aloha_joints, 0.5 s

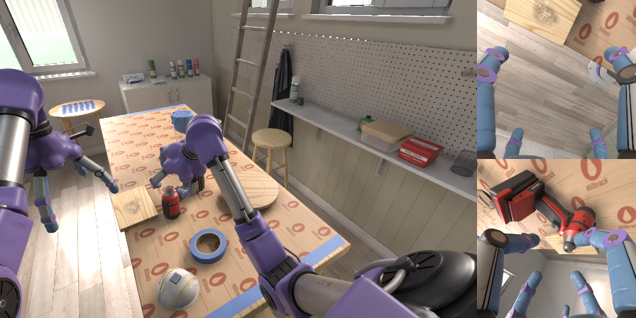R joints 31 10 109 63 -125 -47, 703 -267 1088, 61 15 -78, -16 98 6, 84, tips 0 -51 179, 53 0 179, 0 52 179, -52 0 179. L joints 75 -21 40 62 -157 151, 738 6 1139, 0 0 -100, -42 -91 0, 195, tips 0 110 179, 110 0 179, 0 -110 179, -110 0 179. Camera 90 -55 1551, 66 -52 -54, -62 -78 0
[1.313, -0.369, 0.700, 1.081, -2.740, 2.633, 1.00, 0.000, 0.110, 0.179, 0.110, 0.000, 0.179, 0.000, -0.110, 0.179, -0.110, 0.000, 0.179, 0.533, 0.177, 1.897, 1.091, -2.176, -0.818, 0.43, 0.000, -0.051, 0.179, 0.053, 0.000, 0.179, 0.000, 0.052, 0.179, -0.052, 0.000, 0.179]

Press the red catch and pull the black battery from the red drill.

[1.312, -0.369, 0.701, 1.083, -2.741, 2.634, 1.00, 0.000, 0.110, 0.179, 0.110, 0.000, 0.179, 0.000, -0.110, 0.179, -0.110, 0.000, 0.179, 0.605, 0.258, 1.823, 1.170, -2.193, -1.137, 0.20, 0.000, -0.027, 0.179, 0.029, 0.000, 0.179, 0.000, 0.028, 0.179, -0.027, 0.000, 0.179]
